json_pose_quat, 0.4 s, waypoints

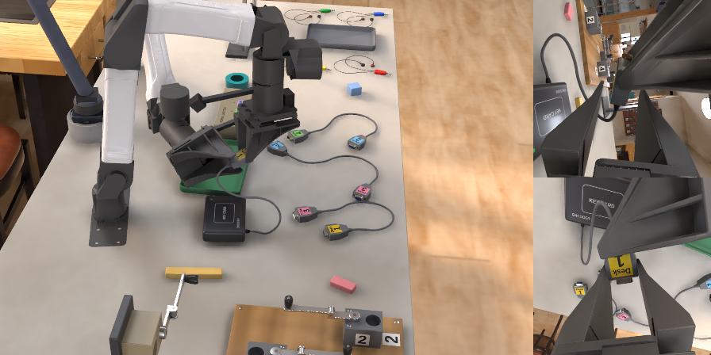R 323 -308 937, 0 -5 -100, -33 94 -5, 31. L 301 -317 925, 41 -91 2, -32 -12 94, 40. Camera 226 -1547 1778, 9 81 -59, 100 -9 2
{"right": {"position": [0.323, -0.308, 0.937], "rotation": [0.007, 0.169, -0.985, 0.026], "gripper": 0.031}, "left": {"position": [0.301, -0.317, 0.925], "rotation": [0.663, 0.699, 0.027, 0.266], "gripper": 0.040}}

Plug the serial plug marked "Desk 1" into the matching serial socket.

{"right": {"gripper": 0.021}, "left": {"position": [0.303, -0.317, 0.920], "rotation": [0.664, 0.702, 0.029, 0.257]}}
